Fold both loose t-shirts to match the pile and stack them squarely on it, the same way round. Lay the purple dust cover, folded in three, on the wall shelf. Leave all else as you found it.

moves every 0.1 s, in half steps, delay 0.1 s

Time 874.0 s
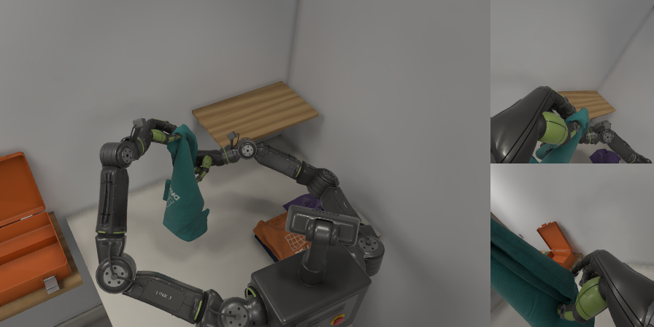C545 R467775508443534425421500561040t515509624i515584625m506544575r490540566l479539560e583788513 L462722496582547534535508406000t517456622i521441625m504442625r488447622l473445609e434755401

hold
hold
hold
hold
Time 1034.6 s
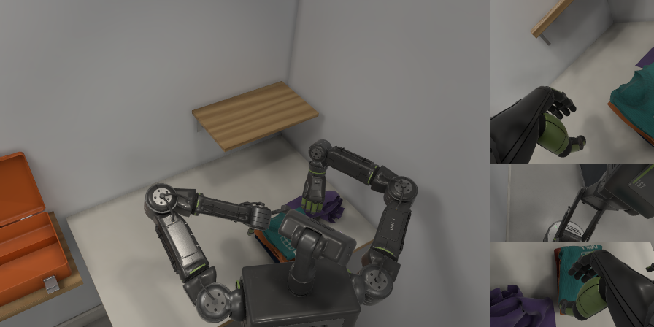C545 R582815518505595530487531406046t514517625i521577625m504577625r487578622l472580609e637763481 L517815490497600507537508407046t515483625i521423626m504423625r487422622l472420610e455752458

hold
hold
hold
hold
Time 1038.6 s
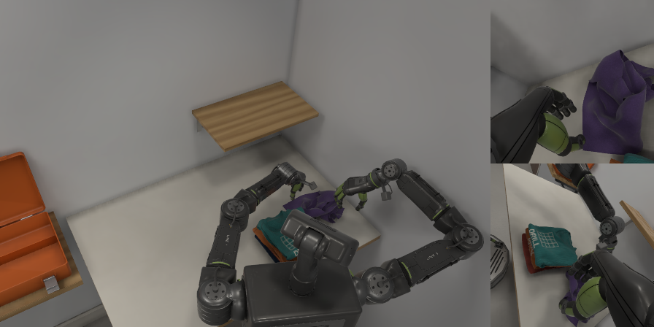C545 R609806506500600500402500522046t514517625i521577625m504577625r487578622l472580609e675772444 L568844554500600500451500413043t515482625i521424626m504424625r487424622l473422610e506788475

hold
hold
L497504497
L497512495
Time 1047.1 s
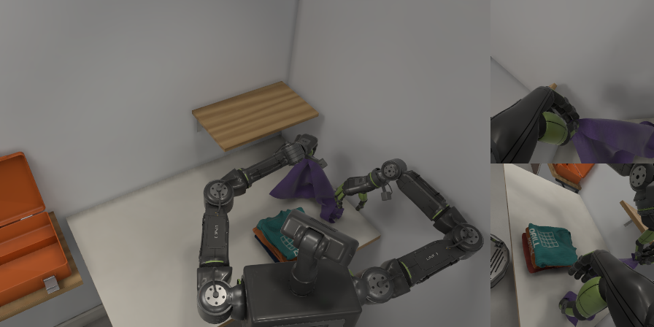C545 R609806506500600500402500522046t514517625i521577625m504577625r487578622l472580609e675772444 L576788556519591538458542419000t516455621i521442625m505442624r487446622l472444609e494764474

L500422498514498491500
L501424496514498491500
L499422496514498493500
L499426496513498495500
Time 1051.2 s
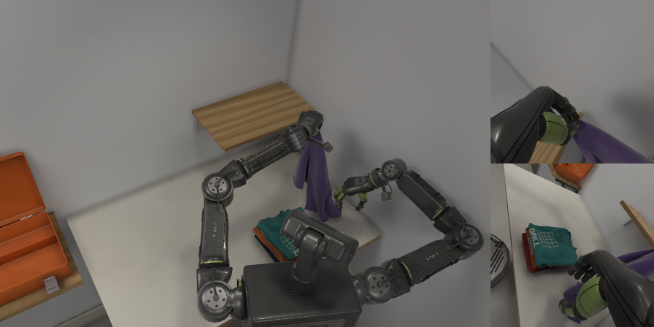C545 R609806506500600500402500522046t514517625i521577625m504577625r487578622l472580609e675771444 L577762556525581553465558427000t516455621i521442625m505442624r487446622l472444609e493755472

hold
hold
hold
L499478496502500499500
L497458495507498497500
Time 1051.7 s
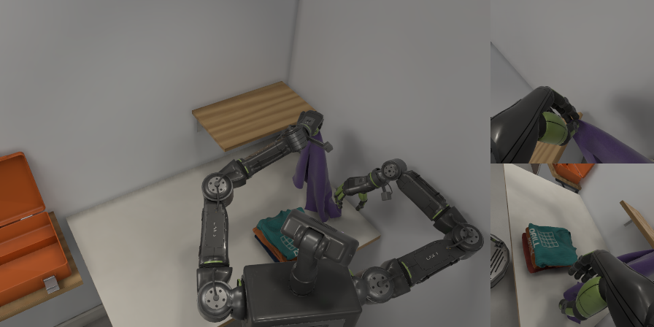C545 R609806506500600500402500522046t514517625i521577625m504577625r487578622l472580609e675771444 L577760556525581553465559427000t516455621i521442625m505442624r487446622l472444609e493754471

L498436491512498494500
L496420491514498493500e506464483
L494412490516498491500e507452479
L493410488516498491500e506458481
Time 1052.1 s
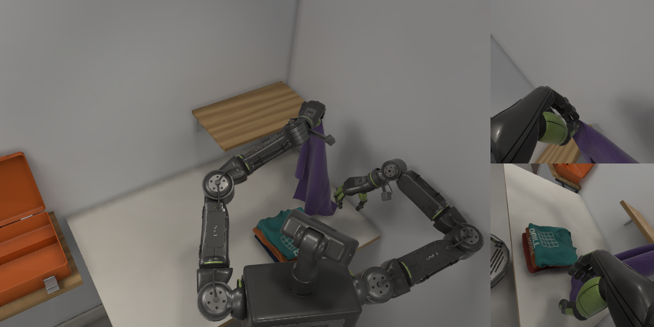C545 R609806506500600500402500522046t514517625i521577625m504577625r487578622l472580609e675772444 L577747556527575560468566432000t516455621i521442625m505442624r487446622l472444609e494750469

L493412488514498493500e508470483
L492414490516498493500e511474486
L492414490516498491500e511476486
L490414489516496491500
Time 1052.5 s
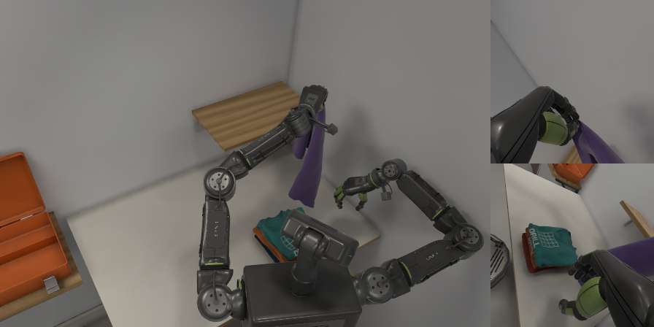C545 R609806506500600500402500522046t514517625i521577625m504577625r487578622l472580609e675772444 L576728554530566569473575440000t516455621i521442625m505442624r487446622l472444609e495742465

L488416489514496493500
L486414489513496495500
L483416486513494495500e518466475
L479416483512494494500e517460469
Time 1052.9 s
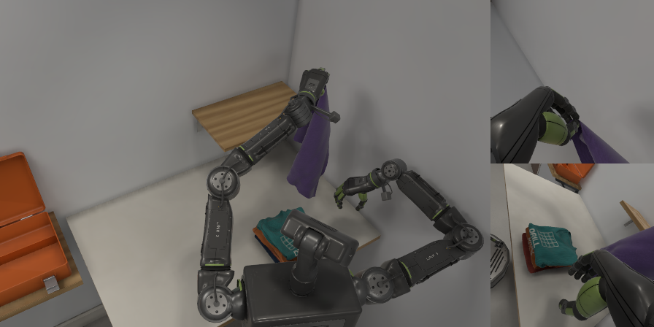C545 R609806506500600500402500522046t514517625i521577625m504577625r487578622l472580609e675772444 L573709553531557576478582447000t516455621i521442625m505442624r487446622l472444609e497737462

L475416482512494494500e518468473
L475418482513496495500e519478480
L479436485511496496500e516484485
L482452488507496497500
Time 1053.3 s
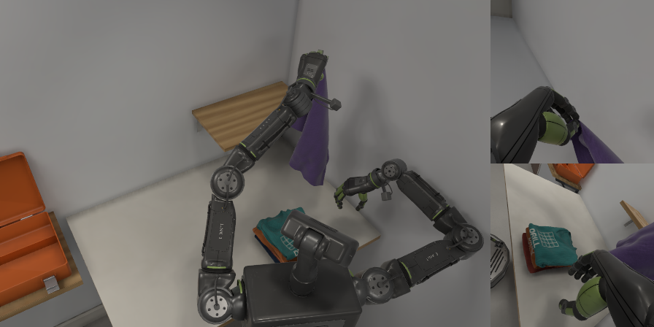C545 R609806506500600500402500522046t514517625i521577625m504577625r487578622l472580609e675772444 L568691550530549582484587454000t516455621i521442625m505442624r487446622l472444609e501729456

L490474491
hold
L499498498
hold
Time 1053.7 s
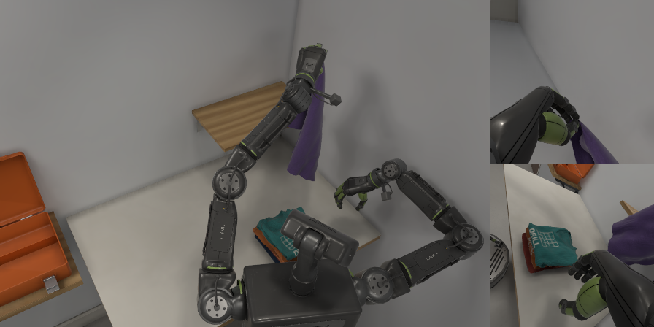C545 R609806506500600500402500522046t514517625i521577625m504577625r487578622l472580609e675772444 L567687549529548583484588455000t516455621i521442625m505442624r487446622l472444609e502728455

hold
hold
hold
L497498495
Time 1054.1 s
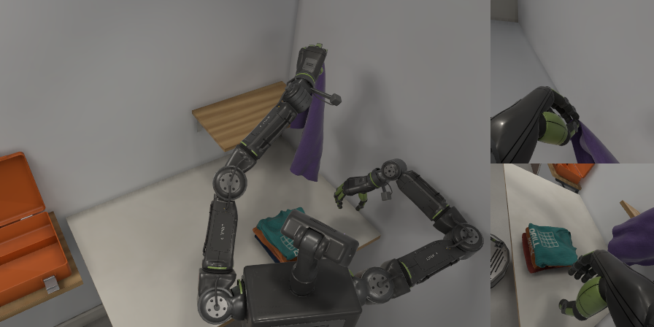C545 R609806506500600500402500522046t514517625i521577625m504577625r487578622l472580609e675772444 L568687549529547583484588455000t516455621i521442625m505442624r487446622l472444609e502728455

hold
L497498495
hold
hold
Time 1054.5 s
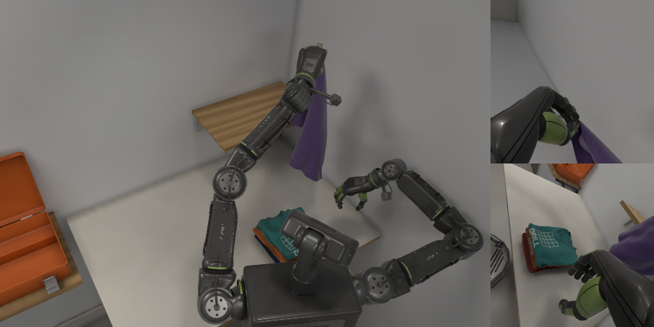C545 R609806506500600500402500522046t514517625i521577625m504577625r487578622l472580609e675772444 L568687549529548583484588455000t516455621i521442625m505442624r487446622l472444609e502728455

L497498495
hold
hold
hold
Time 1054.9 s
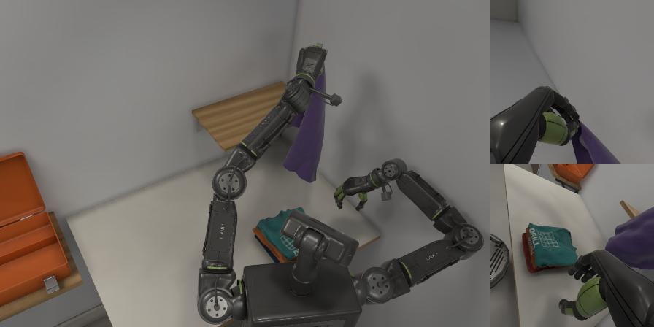C545 R609806506500600500402500522046t514517625i521577625m504577625r487578622l472580609e675772444 L568688549529547583484588455000t516455621i521442625m505442624r487446622l472444609e502728455

hold
hold
hold
hold
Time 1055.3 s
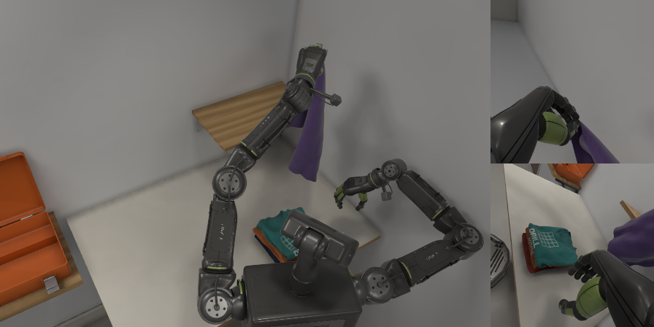C545 R609806506500600500402500522046t514517625i521577625m504577625r487578622l472580609e675772444 L568688549529547583484588455000t516455621i521442625m505442624r487446622l472444609e502728455

hold
hold
hold
hold
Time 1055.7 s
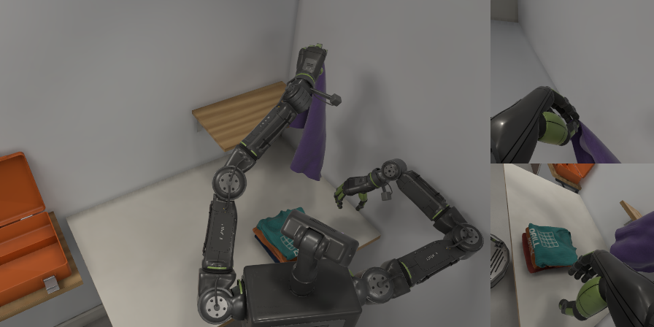C545 R609806506500600500402500522046t514517625i521577625m504577625r487578622l472580609e675772444 L568688549529548583484588455000t516455621i521442625m505442624r487446622l472444609e502728455

hold
hold
hold
hold
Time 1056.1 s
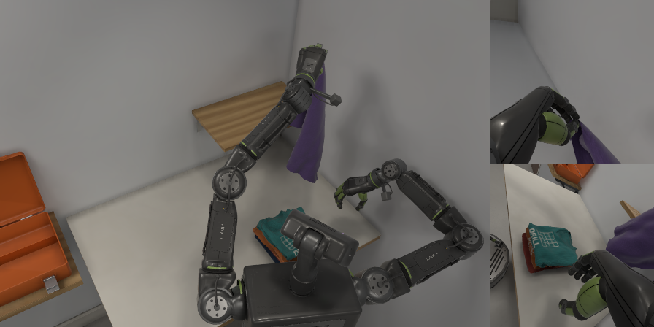C545 R609806506500600500402500522046t514517625i521577625m504577625r487578622l472580609e675772444 L568688549529548583484588455000t516455621i521442625m505442624r487446622l472444609e502728455

hold
hold
hold
hold
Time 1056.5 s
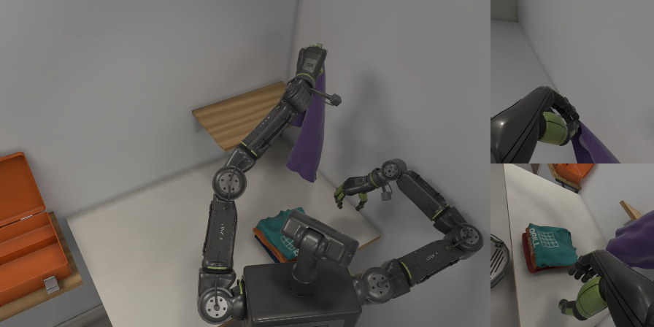C545 R609806506500600500402500522046t514517625i521577625m504577625r487578622l472580609e675772444 L568688549529548583484588455000t516455621i521442625m505442624r487446622l472444609e502728455

hold
hold
hold
hold
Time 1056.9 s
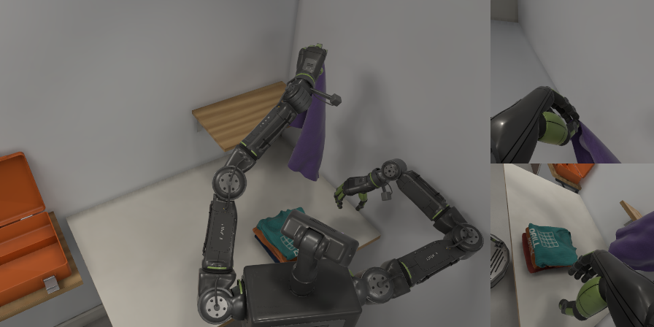C545 R609806506500600500402500522046t514517625i521577625m504577625r487578622l472580609e675772444 L568688549529548583484588455000t516455621i521442625m505442624r487446622l472444609e502728455

hold
hold
hold
hold
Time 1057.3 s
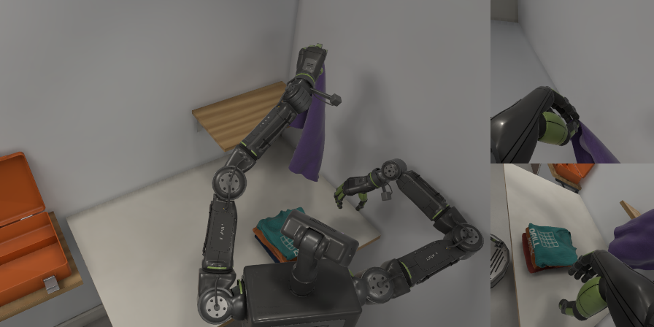C545 R609806506500600500402500522046t514517625i521577625m504577625r487578622l472580609e675772444 L568688549529548583484588455000t516455621i521442625m505442624r487446622l472444609e502728455

hold
hold
hold
hold
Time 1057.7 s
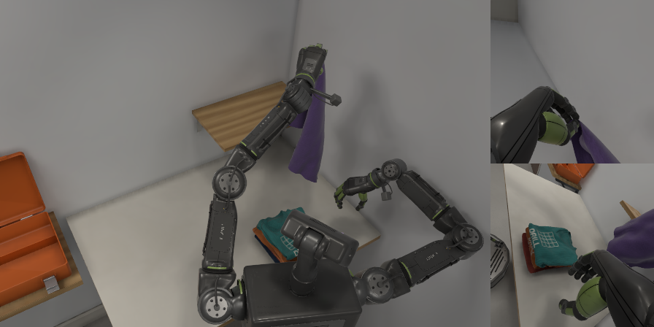C545 R609806506500600500402500522046t514517625i521577625m504577625r487578622l472580609e675772444 L568688549529548583484588455000t516455621i521442625m505442624r487446622l472444609e502728455

hold
hold
hold
hold
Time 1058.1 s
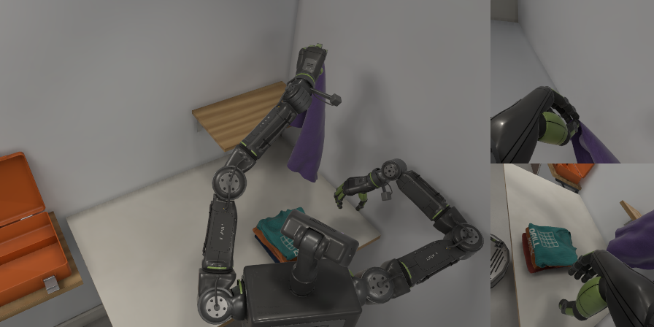C545 R609806506500600500402500522046t514517625i521577625m504577625r487578622l472580609e675772444 L568688549529548583484588455000t516455621i521442625m505442624r487446622l472444609e502728455

hold
hold
hold
hold
hold
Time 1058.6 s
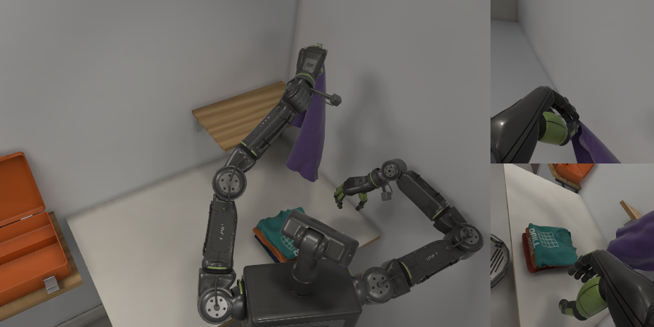C545 R609806506500600500402500522046t514517625i521577625m504577625r487578622l472580609e675772444 L568688549529548583484588455000t516455621i521442625m505442624r487446622l472444609e502728455

hold
hold
hold
hold
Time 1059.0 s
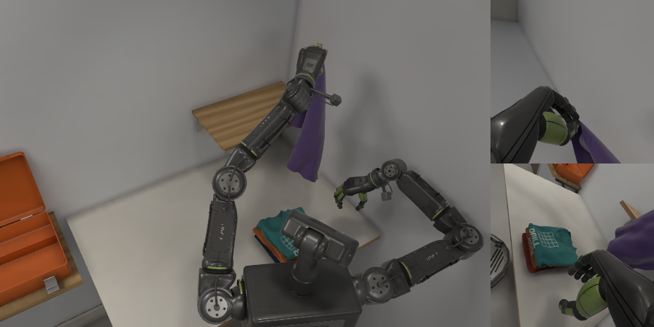C545 R609806506500600500402500522046t514517625i521577625m504577625r487578622l472580609e675772444 L568688549529548583484588455000t516455621i521442625m505442624r487446622l472444609e502728455

hold
hold
hold
hold
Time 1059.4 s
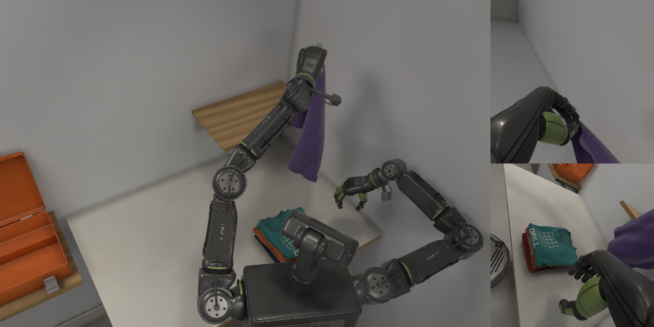C545 R609806506500600500402500522046t514517625i521577625m504577625r487578622l472580609e675772444 L568688549529548583484588455000t516455621i521442625m505442624r487446622l472444609e502728455

hold
B500501501
B496504508
B490512522
B483520539
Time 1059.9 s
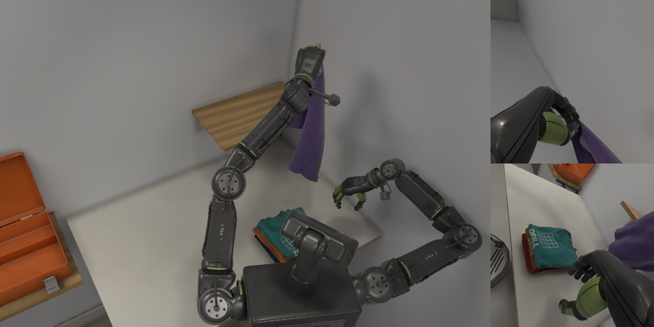C545 R605807506499600499402499519046t514517625i521577625m504577625r487578622l472580609e672772446 L563688549526548584485588454000t516455621i521442625m505442624r487446622l472444609e498728451

B477527552
B472532561
B469536567
B468536570
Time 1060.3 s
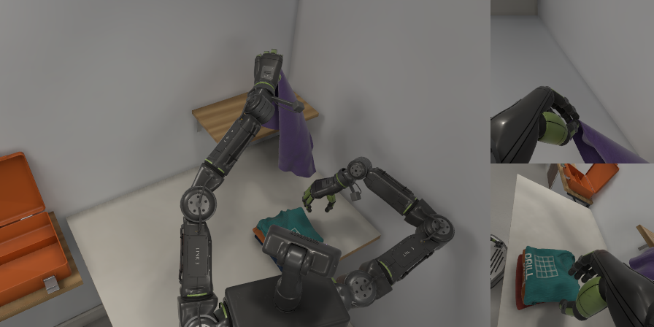C545 R576806501500600500400500504046t514517625i521577625m504577625r487578622l472580609e656771451 L527687536514547587493588453000t516455621i521442625m505442624r487446622l472444609e482727434

B469534568
B472531561
B477526551
B483520539
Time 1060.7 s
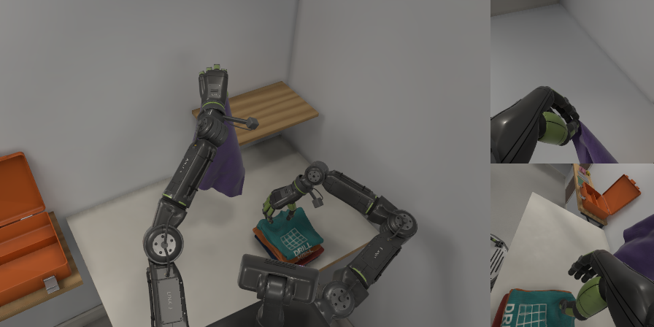C545 R541806487500600500402500483046t514517625i521577625m504577625r487578622l472580609e625772456 L486687511495547588503588453000t516455621i521442625m505442624r487446622l472444609e462728399

B490512524
hold
hold
hold
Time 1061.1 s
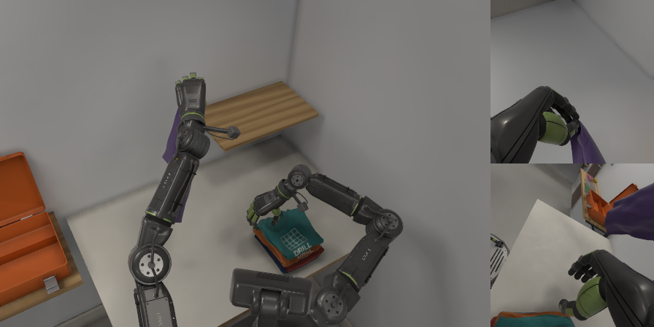C545 R534806484500600500402500479046t514517625i521577625m504577625r487578622l472580609e620772456 L478688505492547588505588453000t516455621i521442625m505442624r487446622l472444609e459728393

hold
hold
hold
hold
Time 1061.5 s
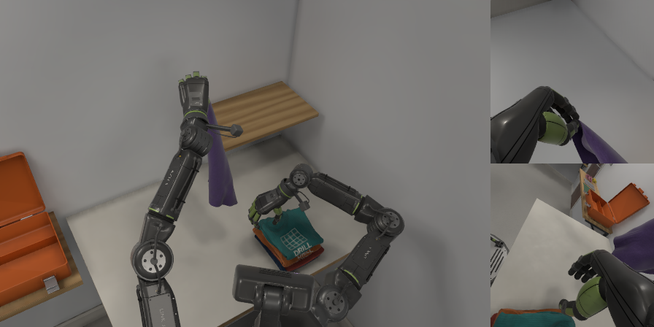C545 R534806484500600500402500479046t514517625i521577625m504577625r487578622l472580609e620772456 L478687506491547588505588453000t516455621i521442625m505442624r487446622l472444609e458728392

hold
hold
R500498498 L501498496
L497496493
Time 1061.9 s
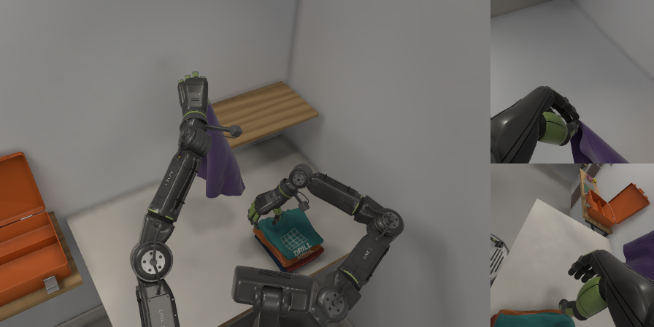C545 R534806484500600500402500479046t514517625i521577625m504577625r487578622l472580609e620772456 L479688506491548588505588453000t516455621i521442625m505442624r487446622l472444609e458728393

hold
hold
hold
hold
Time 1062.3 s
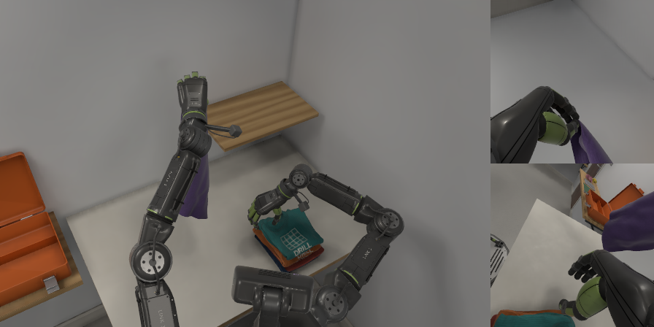C545 R534806484500600500402500479046t514517625i521577625m504577625r487578622l472580609e620772456 L478687505491547588505588453000t516455621i521442625m505442624r487446622l472444609e458728392

hold
hold
hold
hold
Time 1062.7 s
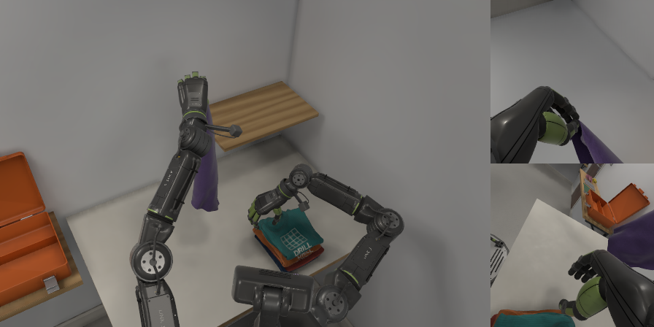C545 R534806484500600500402500479046t514517625i521577625m504577625r487578622l472580609e620772456 L478687506491548588505588453000t516455621i521442625m505442624r487446622l472444609e458728392

hold
hold
hold
hold
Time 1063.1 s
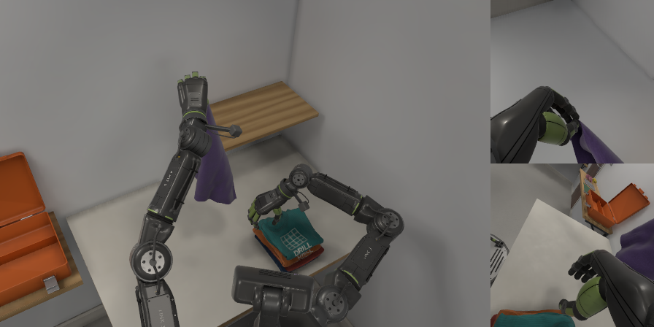C545 R534806484500600500402500479046t514517625i521577625m504577625r487578622l472580609e620772456 L478687506491547588505588453000t516455621i521442625m505442624r487446622l472444609e458728392

hold
hold
hold
hold
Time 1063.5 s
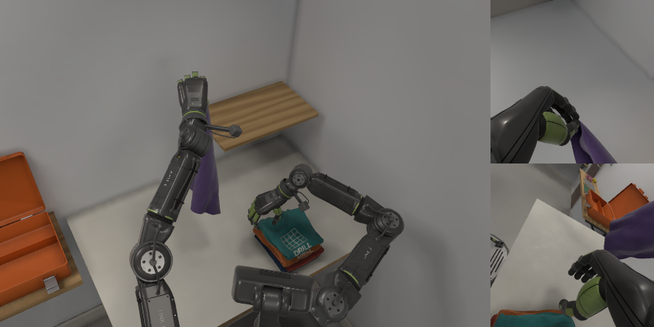C545 R534806484500600500402500479046t514517625i521577625m504577625r487578622l472580609e620772456 L478687506491547588505588453000t516455621i521442625m505442624r487446622l472444609e458728392

hold
hold
hold
hold
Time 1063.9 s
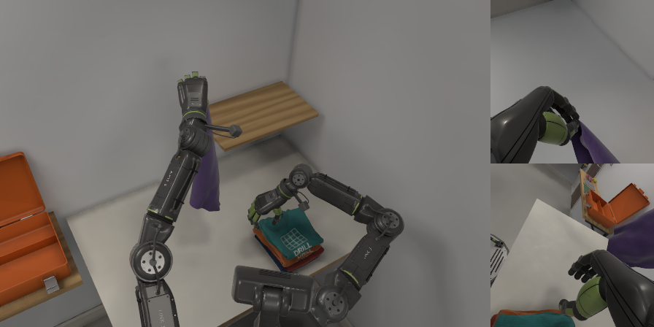C545 R534806484500600500402500479046t514517625i521577625m504577625r487578622l472580609e620772456 L478687506491547588505588453000t516455621i521442625m505442624r487446622l472444609e458728392

hold
hold
hold
hold
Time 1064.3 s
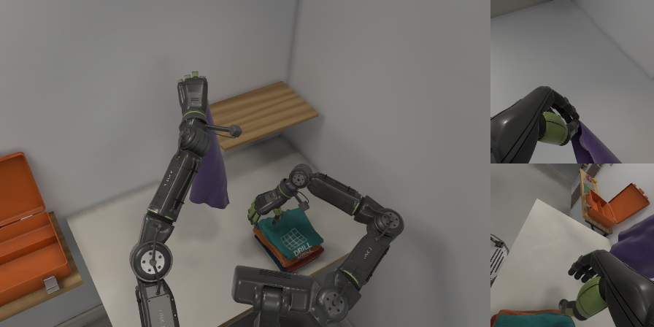C545 R534806484500600500402500479046t514517625i521577625m504577625r487578622l472580609e620772456 L478687506491548588505588453000t516455621i521442625m505442624r487446622l472444609e458728392

hold
Rt501499500i500501500r500501500l500501500
R498494500500500502500t501493500i500507500m500507500r500507500l501504500 L498502489500506500500
R495488503499500506500 L500506484498512500500
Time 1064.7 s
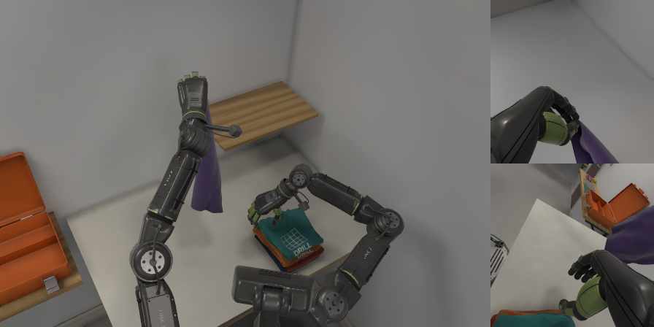C545 R534806484499600500402499479048t515515625i521579625m504579625r487579622l472581609e620772456 L479688505493548588504588453000t516455621i521442625m505442624r487446622l472444609e457728392

R492482506498498510500t500494500l501504500 L497510477498518501500
R492478508497498514500l500504500 L497514470498522501500e451506482
R493478511497500514500 L497518469496524501500e451508482
R493480511497500514500 L499518469496526501500e455514490
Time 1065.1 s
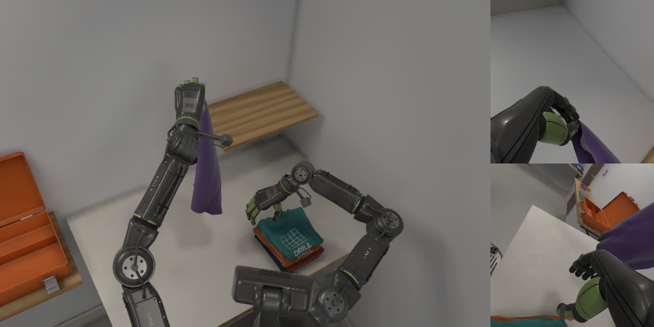C545 R532802487490599497403490478060t515510625i521584625m504584625r487585622l473587609e620772456 L479691500506550587496587450000t516455621i521442625m505442624r487446622l472444609e446729388

R493480513497498514500 L499516469496526501500e459516491
R491482512497498514500 L497516470496526501500e460520495
R489480512497498514500 L497516470496526501500
R489480512499500514500 L497518470496526501500
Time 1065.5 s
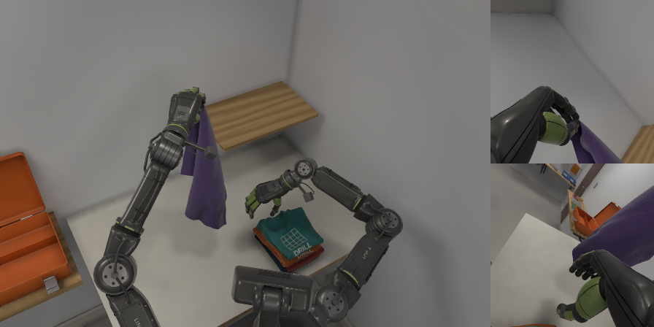C545 R531798489481598495405481477060t515509625i521584625m504584625r487585622l473587609e619772457 L479695495520552583487585450000t516455621i521442625m505442624r487446622l472444609e439732387

R489482512497500514500 L497518470496526501500
R491482512497498514500 L497516470496526501500
R489482512497498514500 L497516470496524501500
R489482512496498516500t500495500i500505500m500505500r500505500l500502500 L497518470496524501500
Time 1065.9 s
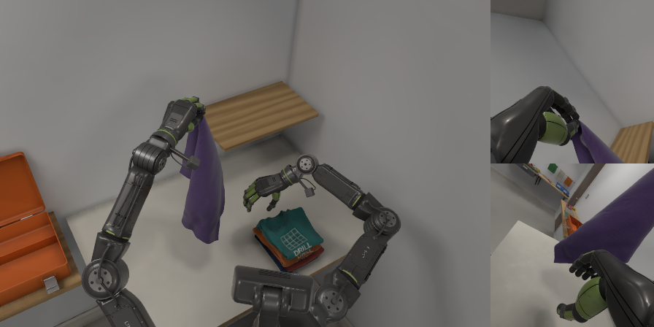C545 R528794493471595493407470477060t515509625i521584625m504584625r487585622l473587609e618772458 L479699490535555576476583450000t515455621i521442625m505442624r487446622l472444609e432740388

R489484512496500516500 L497518470495526503500
R487484511496500516500l500502500 L497518470495526503500
R487486511496500516500l500502499 L497516470495526503500
R485484511496500516500i500501500 L497516470497524505500
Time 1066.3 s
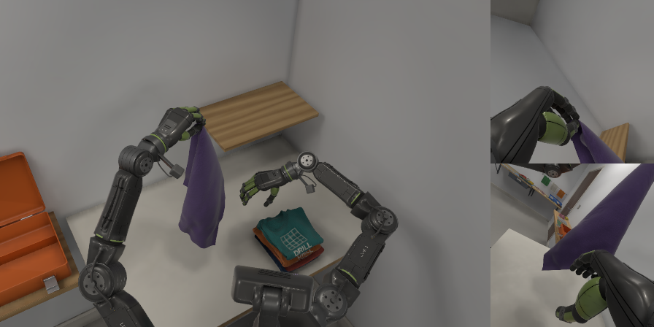C545 R525791496460591490412459477069t515505625i521589625m504589625r487589622l473589609e617773459 L479704484547558566465581453000t515455621i521442625m505442624r487446622l472444609e429747390

R483486510496500516500 L497518470497524505500
R481486510496500516500 L497518470495526505500
R481486510496500516500l499504499 L496518472495526505500
R481486510496500518500 L498518473497524505500
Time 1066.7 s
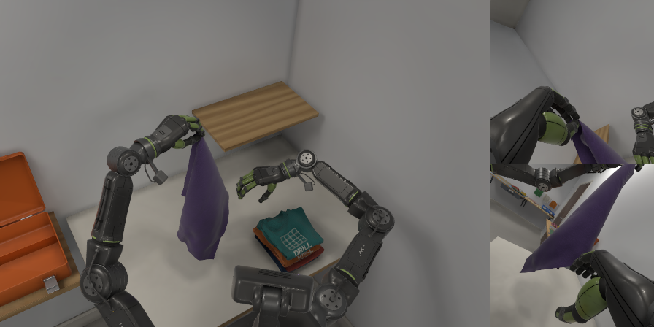C545 R521788499448585487418447479070t515505625i521589625m504589625r487589622l473588609e614774461 L479709477557563553453578459000t515455621i521442625m505442624r487446622l472444609e428752393

R479486510496500518500 L496518472497524505500t502490496
R477486509496500516500e485518511 L497518470494526507500
R475488509496500516500e483522512 L497518470494526507500
R477488511496500518500e480524514 L497518470495524505500
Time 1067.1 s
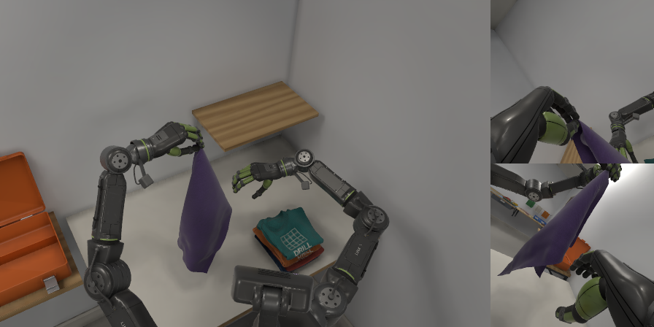C545 R516785502439578484425437481070t515505625i521589625m504589625r487589622l472592608e612776463 L479713472563566541443575465000t515455621i521442625m505442624r487446622l472444609e429753394

R475488511496500518500e481524512 L495520470495524505500
R475488509496500516500e480524514 L494518472497524505500i499510497m500502500
R478490505497500512500e481518510 L497514477497520503500
R485494503498500510500e486516507 L498510481497514503500
